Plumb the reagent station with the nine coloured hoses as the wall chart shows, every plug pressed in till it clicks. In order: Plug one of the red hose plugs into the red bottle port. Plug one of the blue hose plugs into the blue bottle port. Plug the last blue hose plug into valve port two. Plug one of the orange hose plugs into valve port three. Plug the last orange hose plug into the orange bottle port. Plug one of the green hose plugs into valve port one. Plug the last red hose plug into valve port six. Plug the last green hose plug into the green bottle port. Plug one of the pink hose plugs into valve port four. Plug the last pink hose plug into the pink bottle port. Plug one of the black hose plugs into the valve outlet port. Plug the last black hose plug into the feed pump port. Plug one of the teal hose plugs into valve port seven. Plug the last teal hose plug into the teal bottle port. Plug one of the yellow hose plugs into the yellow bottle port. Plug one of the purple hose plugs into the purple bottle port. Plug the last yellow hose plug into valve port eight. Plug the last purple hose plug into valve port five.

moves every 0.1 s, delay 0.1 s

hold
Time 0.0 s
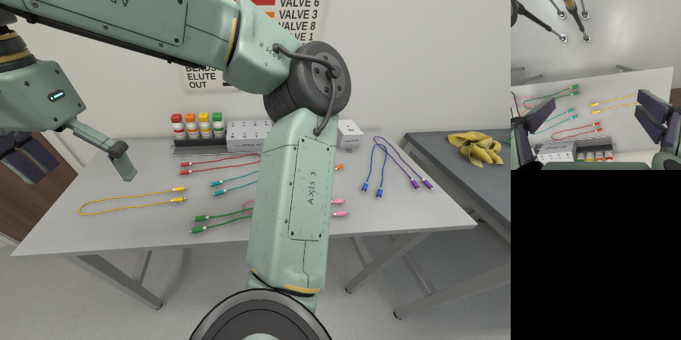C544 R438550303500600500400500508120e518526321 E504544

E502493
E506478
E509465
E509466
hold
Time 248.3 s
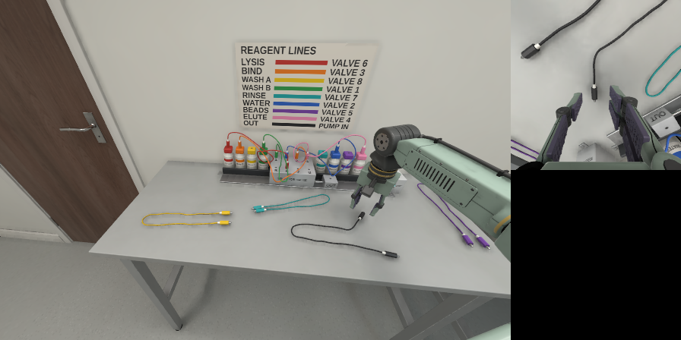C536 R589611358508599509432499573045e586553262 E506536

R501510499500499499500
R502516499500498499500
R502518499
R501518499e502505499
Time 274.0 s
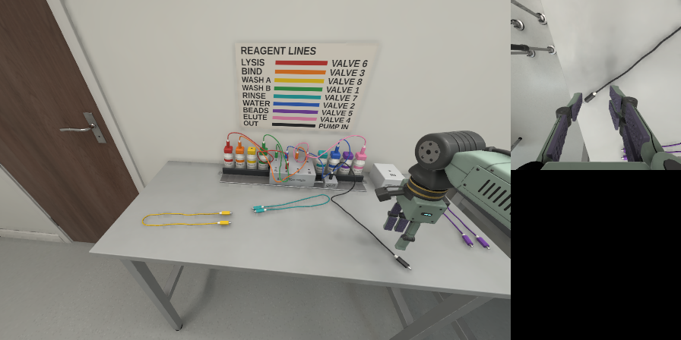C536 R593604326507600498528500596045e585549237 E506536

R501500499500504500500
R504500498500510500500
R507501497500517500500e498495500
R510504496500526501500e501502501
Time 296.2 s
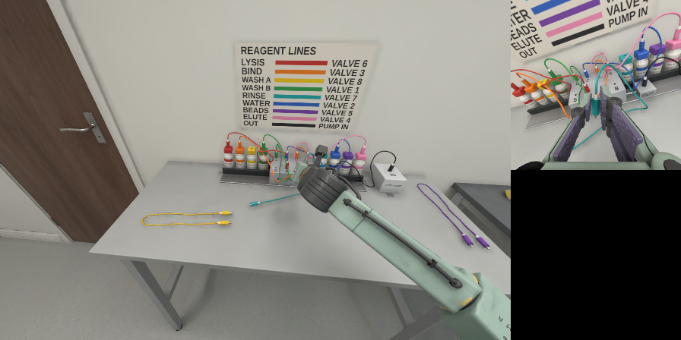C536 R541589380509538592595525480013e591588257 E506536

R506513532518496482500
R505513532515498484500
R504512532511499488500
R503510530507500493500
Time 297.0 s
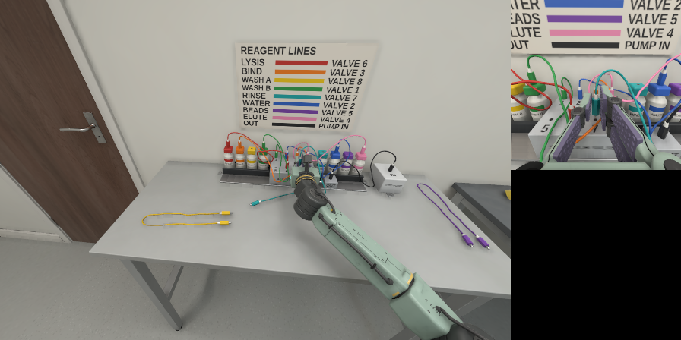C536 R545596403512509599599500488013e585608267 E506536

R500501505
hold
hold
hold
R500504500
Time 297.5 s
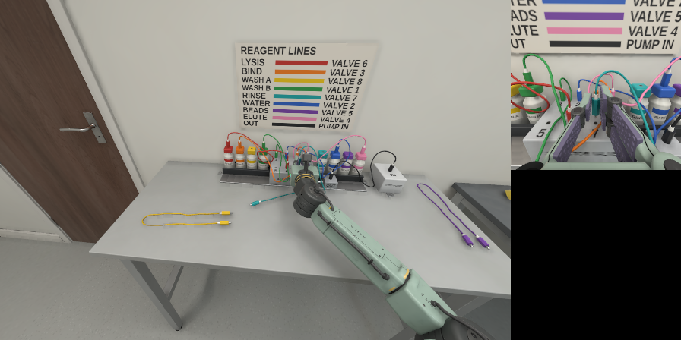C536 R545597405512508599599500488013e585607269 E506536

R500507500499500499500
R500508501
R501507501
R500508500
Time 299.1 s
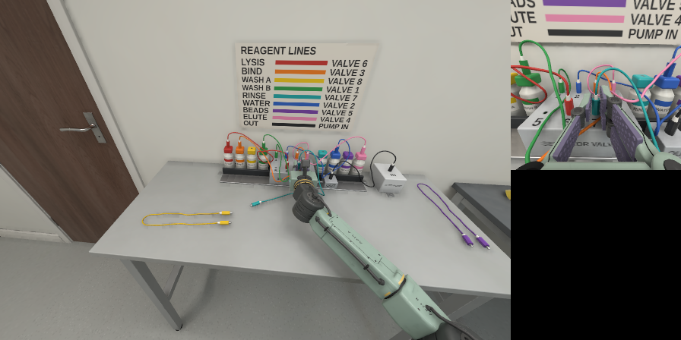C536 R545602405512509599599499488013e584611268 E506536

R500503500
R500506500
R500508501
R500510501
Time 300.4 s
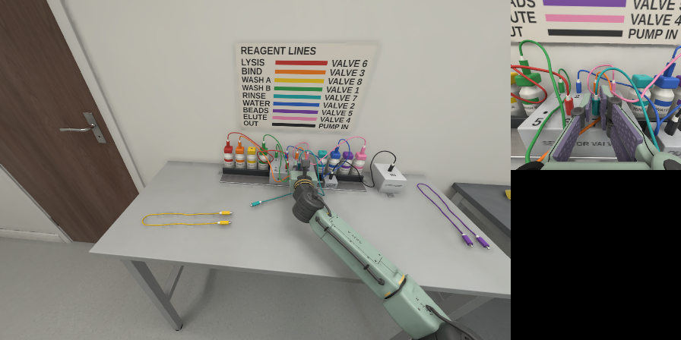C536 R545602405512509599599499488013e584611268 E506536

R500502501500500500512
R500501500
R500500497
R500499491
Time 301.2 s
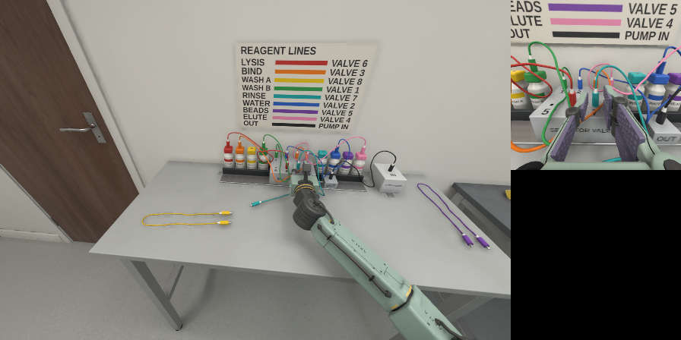C536 R544602398512509599599499488025e585611263 E506536

R497496471492500501500
R497494471486499501500e514458484
R498492471481499502500e514442487
R497492470477500502500
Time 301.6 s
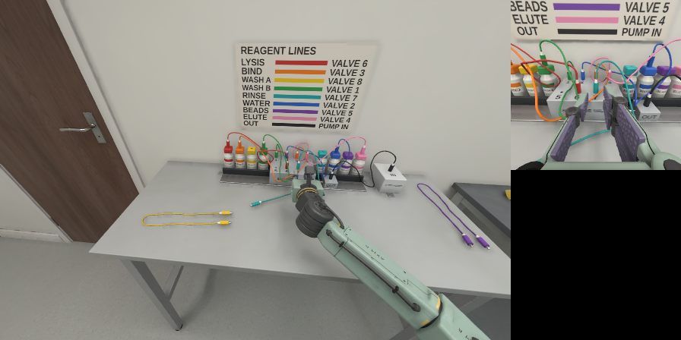C536 R543600386511523597599499489025e589602255 E506536

R496492470476500502520
R494492472476501504500
R492491474476503507500
R484492480477506512500
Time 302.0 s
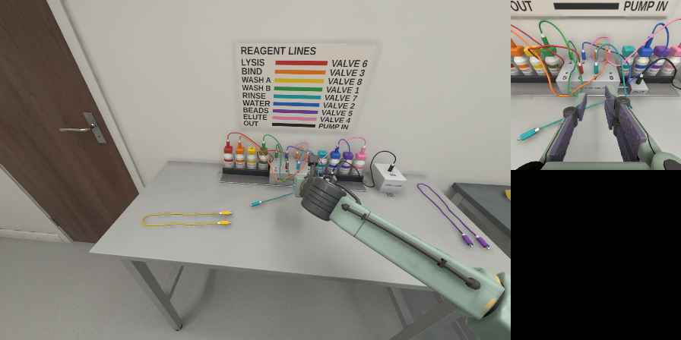C536 R541597374510553584599501488034e591575252 E506536

R477494487478510516500
R471497496480513518500
R469500501480515518500
R468503504480517517500e483479547
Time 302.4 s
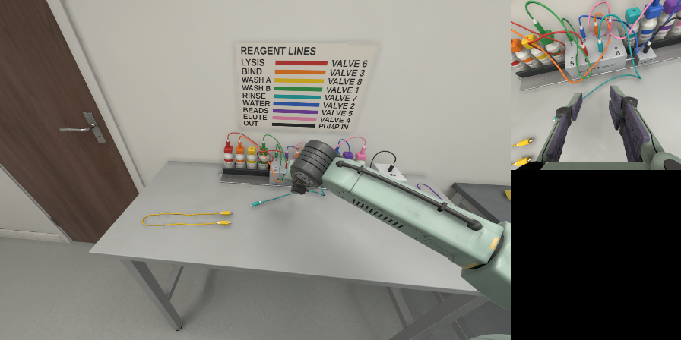C536 R531595369506577564594518471045e588561261 E506536

R469505506480518515500
R469507507480519513500
R470510508480519512500
R472513508480520511500
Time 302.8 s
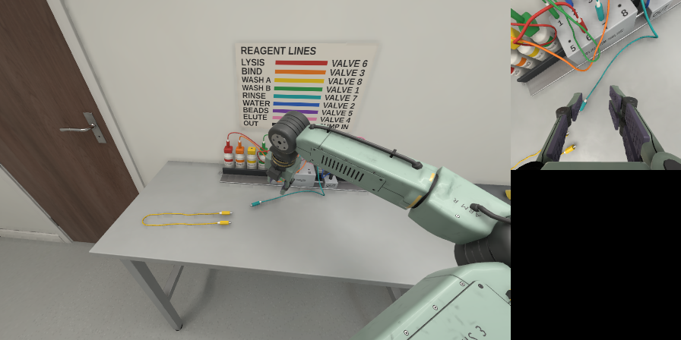C536 R519598372501592539577524441045e581554281 E506536

R474515508480520509500e474497541
R478519508480520507500
R482521507481520506500
R487521506484517504500
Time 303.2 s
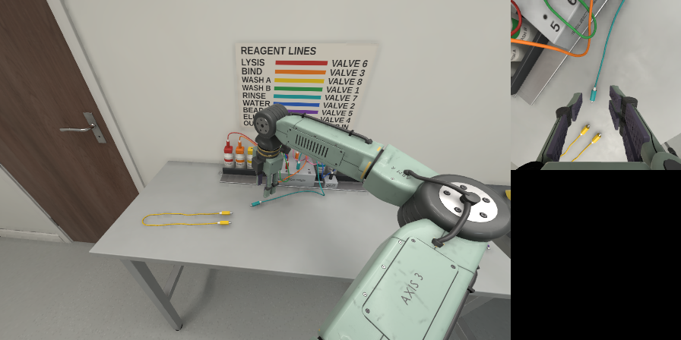C536 R509605375496599511554512417045e571554299 E506536

R492517505488512502500
R496511503493507501500
R498505501
R500502501
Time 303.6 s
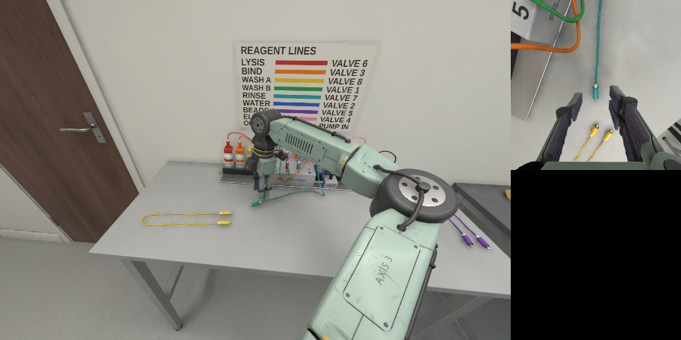C536 R506611377493600497540500408045e565557308 E506536

hold
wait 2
R500502500500500500478
R500504500
R500511500500499500500e501502500
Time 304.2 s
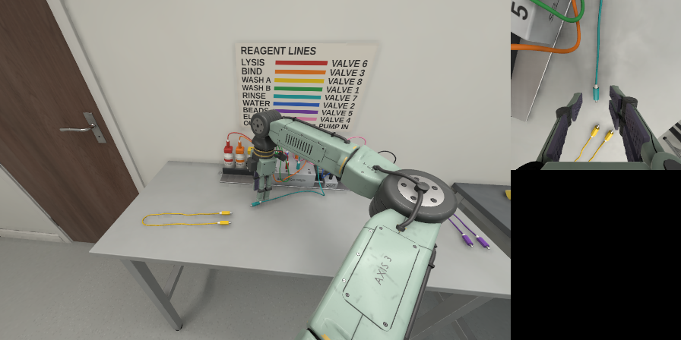C536 R506611377493600497540500408044e564558308 E506536

R500516500500498500500e501503500
R501519500
R500519500500499500500
R500516500
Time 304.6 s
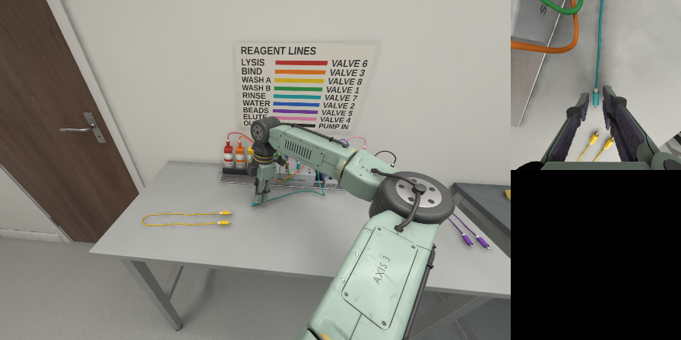C536 R506617377493600497541500409023e565560308 E506536

R500511500
R500507500
hold
R500501500
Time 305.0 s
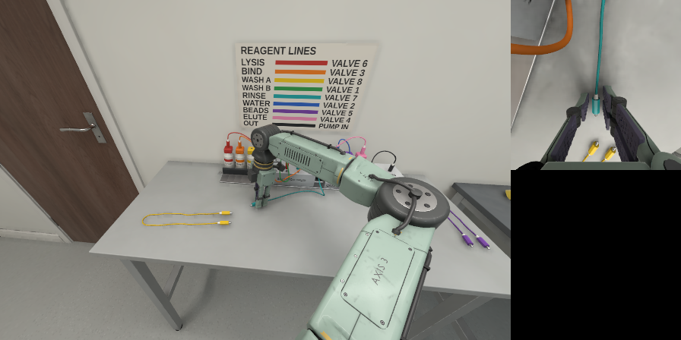C536 R506622377493600497542500409023e565563308 E506536

R500500500500500500477
hold
hold
hold
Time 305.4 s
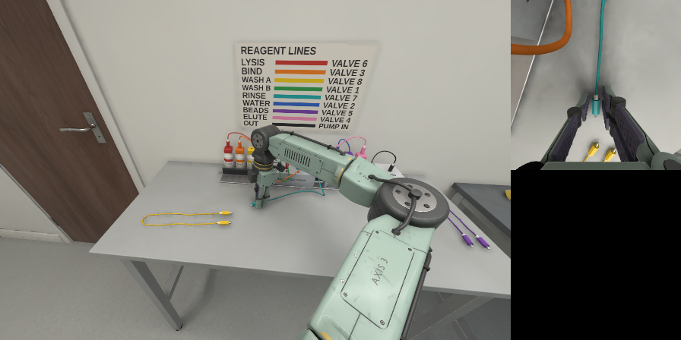C536 R506622377493600497542500409019e565563309 E506536

hold
hold
hold
R500498500
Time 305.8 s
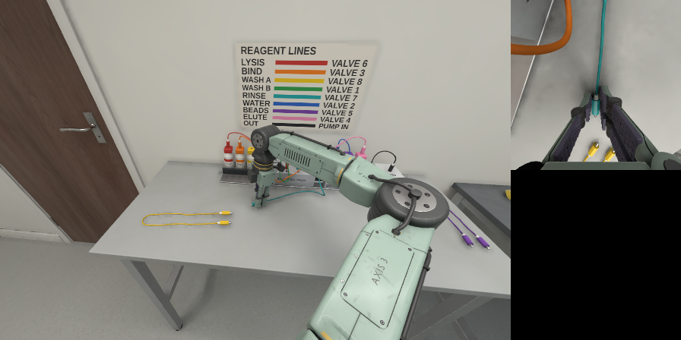C536 R506622377493600497542500409013e565563309 E506536

R500495500
R500487500
R500479500
R500475500e497486498
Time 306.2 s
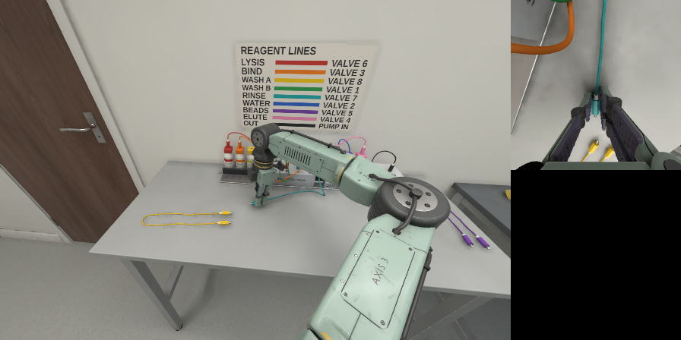C536 R506620377493600497542500409013e565562308 E506536

R500476500e497485498
R500483500
R500490500
hold
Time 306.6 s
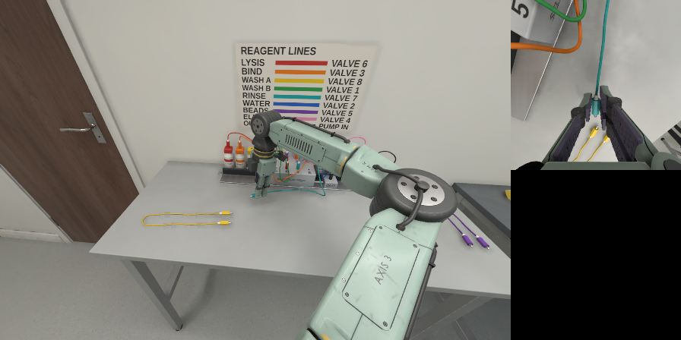C536 R506611377493600497542500409013e564557308 E506536

hold
hold
R500498500
R500494500501498500500
R501484500504491500500
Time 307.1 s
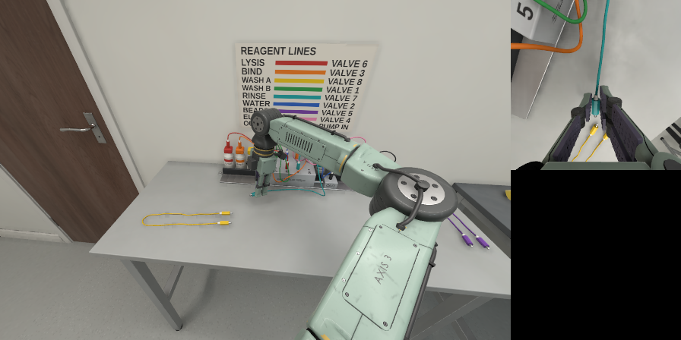C536 R506610377493600497542500409013e564557308 E506536

R502473501506484500500
R504461501509475500500e503487491
R506454502511468499500e504485488
R507451502513465498500e505486487
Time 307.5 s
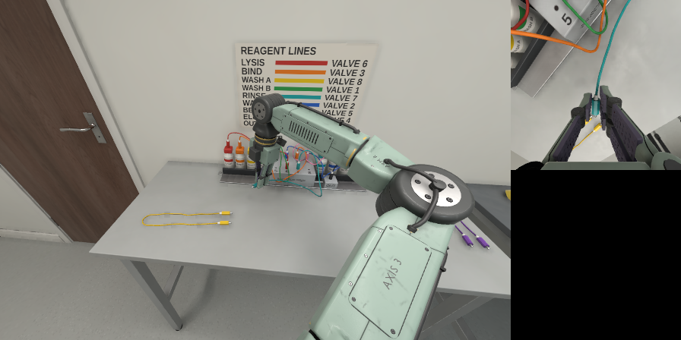C536 R507597378493600505565508425013e565554305 E506536

R509450503514464496500e506489487
R513452504514463494500e506491488
R516452506514463493500e506492488
R521454507515466492500e507493486
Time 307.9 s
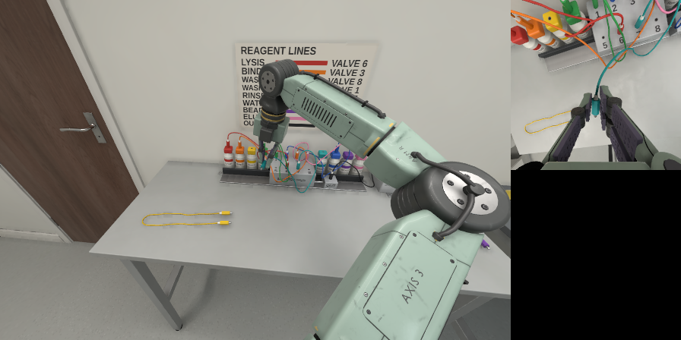C536 R511577379493597521595513470013e567549300 E506536

R526456508516470492500e510496484
R533458510519477493500e515500479
R538464512521487495500e519505475
R544472515523494498500e523514472
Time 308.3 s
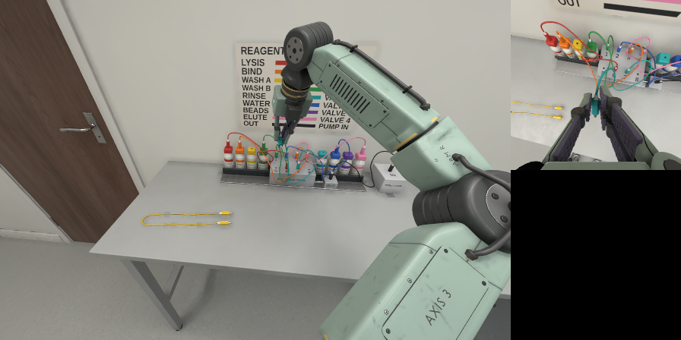C536 R523559383492591541599505510013e571547293 E506536

R549478517524499500500e526523469
R552488518525501502500e527533469
R551499519525502502500e525542472
R551510520525502502500e523552473
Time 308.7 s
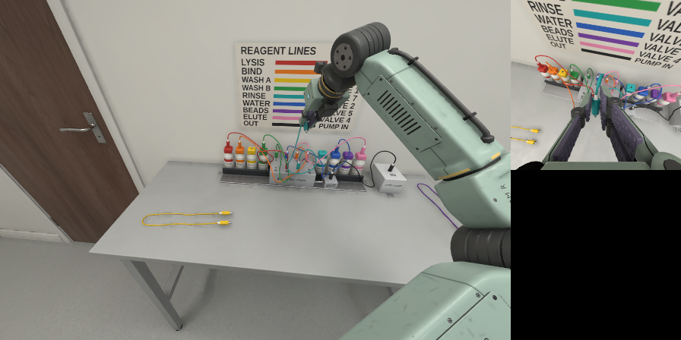C536 R543551389491572569599500513013e581555282 E506536

R549519521525502502500e519560474
R544528520525502502500
R537534519524502502500
R530541519524502502500
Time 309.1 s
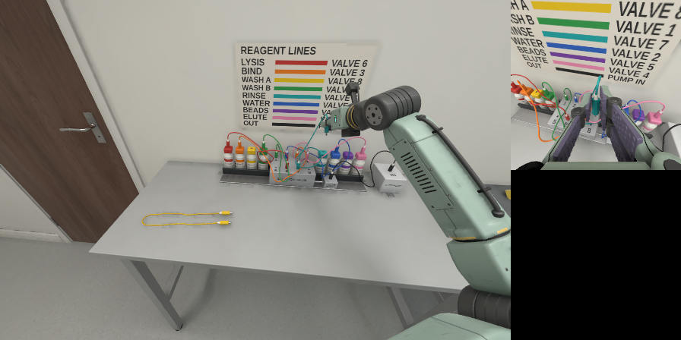C536 R562559397492544590599498510013e588578271 E506536

R523545519524502502500e493571482
R515544519520501502500e492552484
R508537518515501501500e494528490
R503528520509501501500e497509500
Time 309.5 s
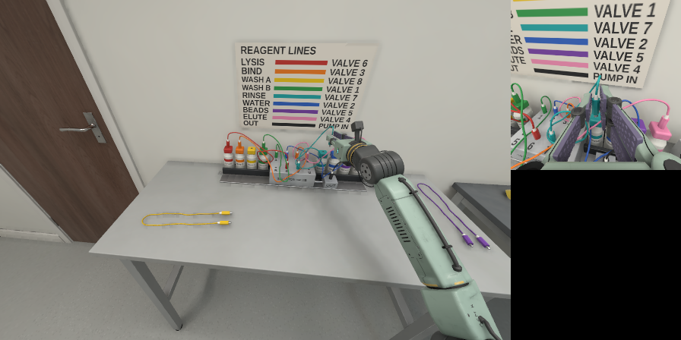C536 R571576405493514599600497507013e587605264 E506536

R500518522e500495508
R498509520501500500500e502486512
R498504516e502485510
R500501509e502487505
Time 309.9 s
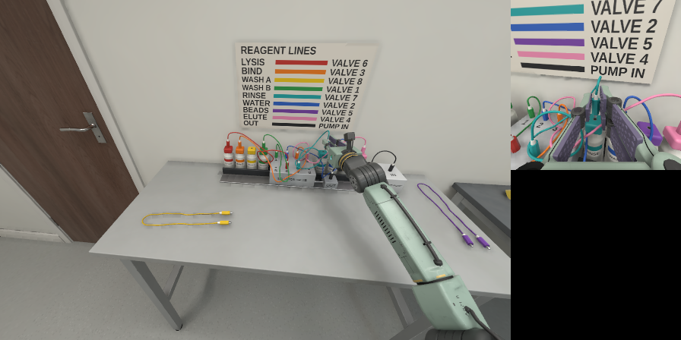C536 R572583413494508599600497507013e586605266 E506536

R500501505e502489502
Re501495501
hold
hold
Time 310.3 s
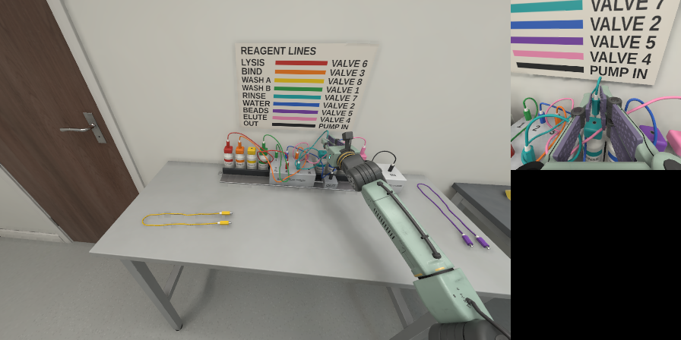C536 R572583415494508599600497507013e587601268 E506536

hold
R500502500e501497499
R499505500500500501500e501497499
R499507500e501497498
R500507500e501497498
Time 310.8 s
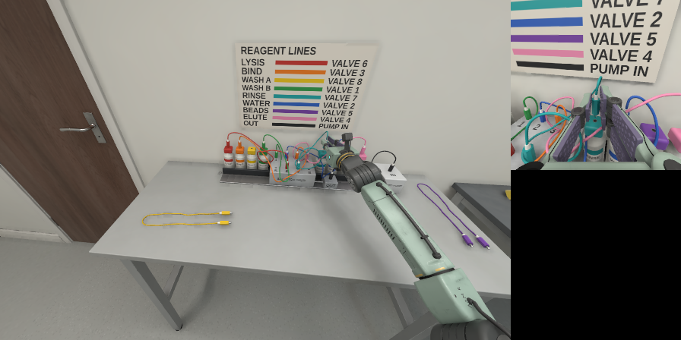C536 R571585415494508599600498507013e587601267 E506536

R500508500e501498498
R500508500e501499498
R500508500e501499498
R500509500e501498498
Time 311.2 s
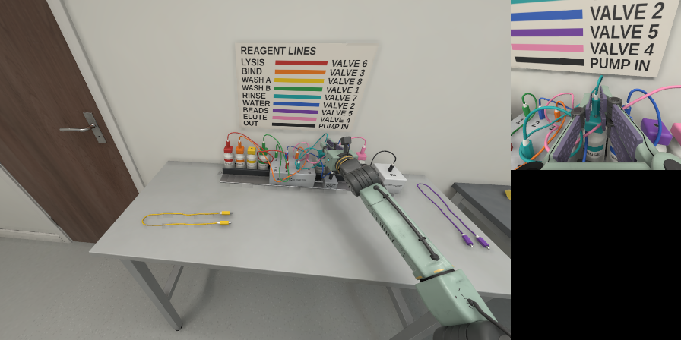C536 R571587415494508600600498506013e587600267 E506536

R500511500
R500511500
hold
hold
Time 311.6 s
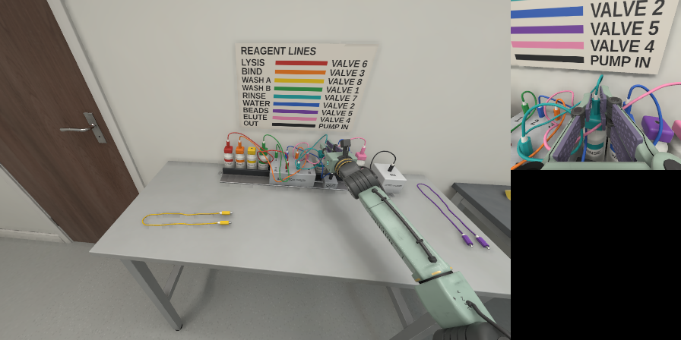C536 R571589415494506600600497507013e587601266 E506536

R500502500
R500498500
hold
hold
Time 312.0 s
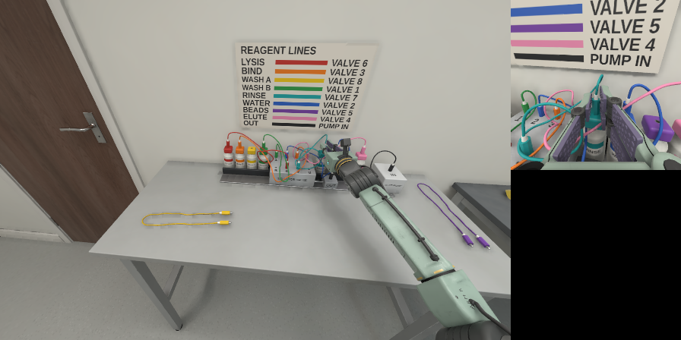C536 R571589415494508599600498507013e588599266 E506536

R500498499500500500515
R500498499500500500512
hold
R500501497
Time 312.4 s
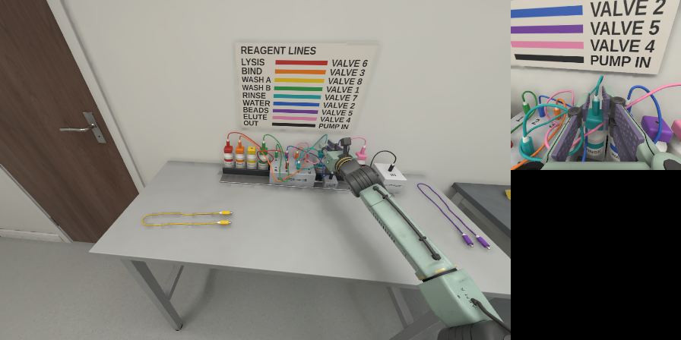C536 R571588415494508599600498507024e588598266 E506536

R501500491
R501499485
R502498479
R502498473499500500500
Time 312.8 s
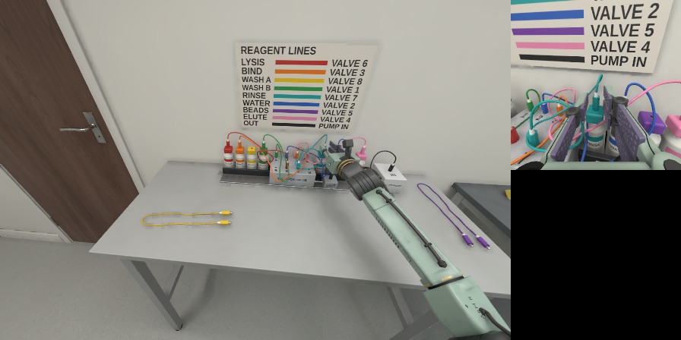C536 R572588411494508599600498506025e588599263 E506536

R502496468496500500500e506487469
R501494465493500499500
R501492460487499499500
R500491456481499499500e503414459
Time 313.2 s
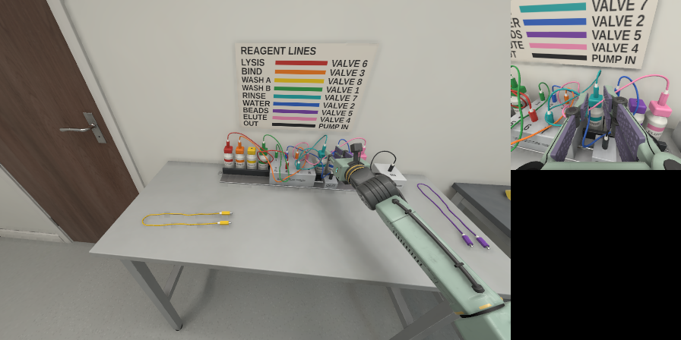C536 R572586397494515599600498506025e590595250 E506536

R500488451477500498500e492402461
R499489451476500499520e484416466
R497489452476501502500e482439471
R493489457478504506500e488469480
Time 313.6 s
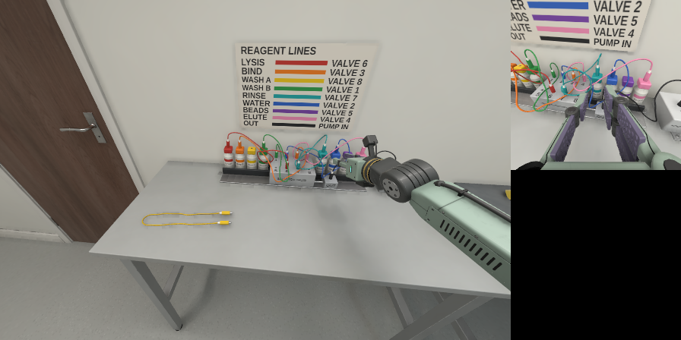C536 R572582377495544589600499506029e588561234 E506536

R486490466481509514500e494487489
R481492475485516521500e498495498
R474495483487522527500e497489504
R471498490489525529500e499491511
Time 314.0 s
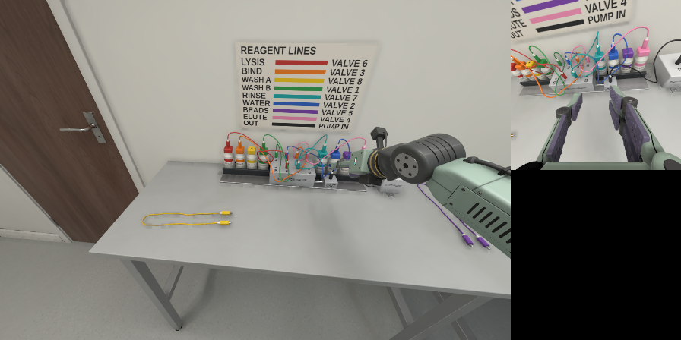C536 R566578364496563577597521487045e585552228 E506536

R468501494489527529500e503498519
R468502497490528528500e503499522
R467503498490530528500e503499525
R468504498490530526500e503500528
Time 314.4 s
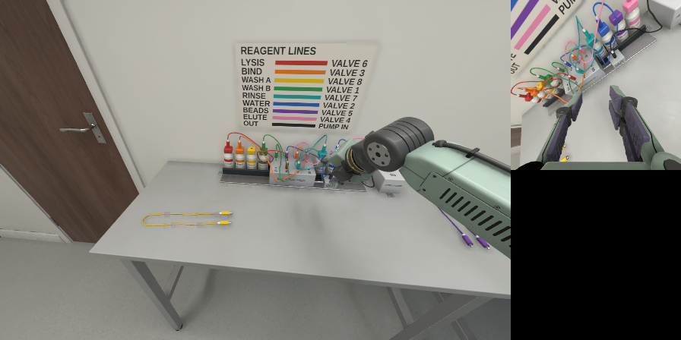C536 R553579361497572569568552449045e585550234 E506536

R468504498491531526500e501498529
R468505499491532525500e499496531
R468505500491533524500e498495533
R468505500491533523500e498500537
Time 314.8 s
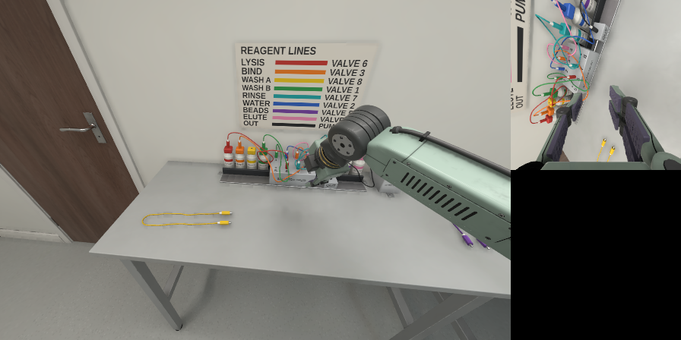C536 R540580361499579561517560422045e586549246 E506536

R469506500491534522500e497502538
R469507500491534521500e495503540
R468507501491535520500e493500539
R469507501492536519500e491501539
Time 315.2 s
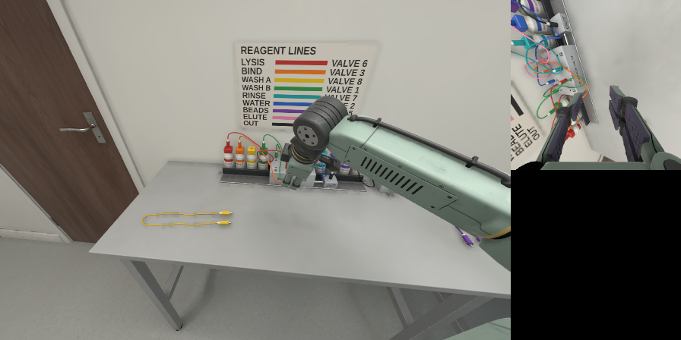C536 R527583361500586551461547421045e585549261 E506536

R469507501492537518500e489500539
R469508501492537517500e488503539
R469509501492537516500e484498537
R469509501493538515500e483503538
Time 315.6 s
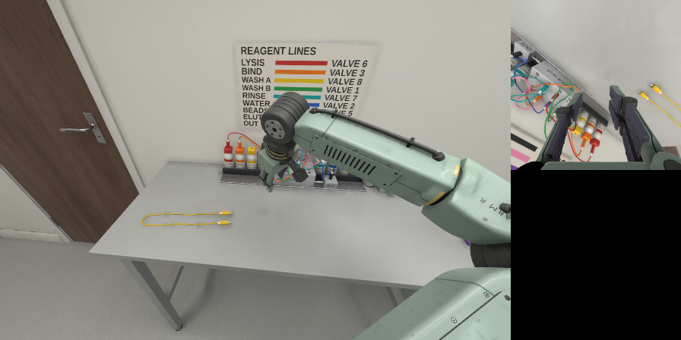C536 R514586362502591541417524450045e581549278 E506536

R469508501493538514500e482500535
R469510501493538513500
R470510502493539511500
R469511502493540511500e477502532
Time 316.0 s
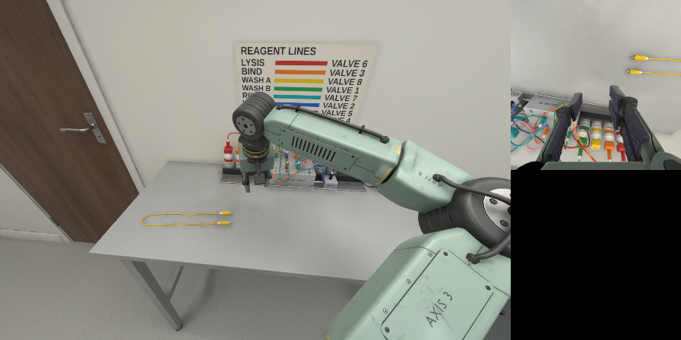C536 R501590363503595530400503500045e573549292 E506536

R470511501494540510500e478506531
R471513502494540509500e477501527
R472513502494540507500e475492522
R472514501494540506500
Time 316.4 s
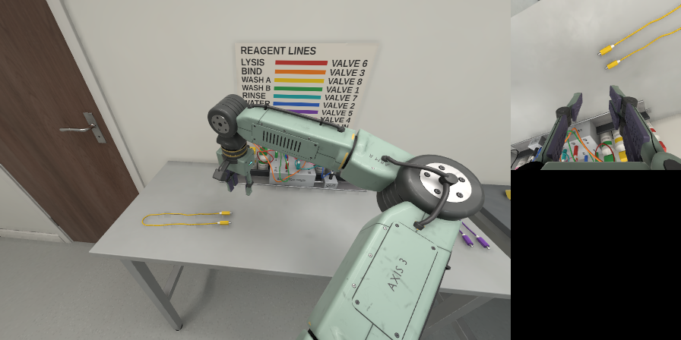C536 R489595364505598519417493555045e564548304 E506536

R473516502495540505500e475502523
R474518502495540504500e477513525
R476521501495540503500
R480522501495537502500
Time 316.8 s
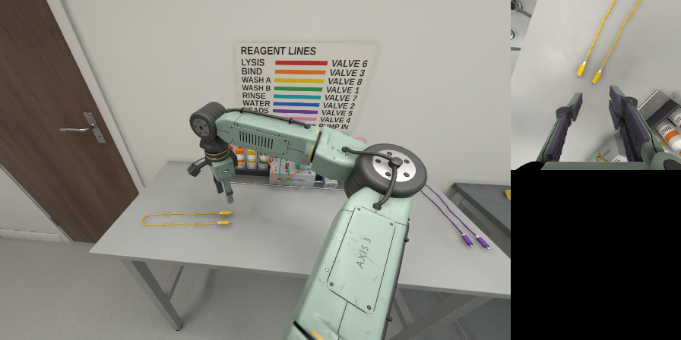C536 R478602365506599508460495592045e553549314 E506536

R485520501496532501500
R491517501497523501500
R495511500499513501500
R498505500500505500500
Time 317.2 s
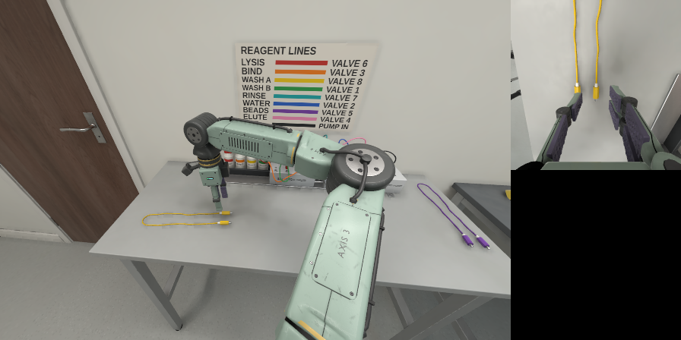C536 R472610365507600500501500600045e547552320 E506536

R499501500500501500500
hold
hold
R500500500
R500501500500500500478
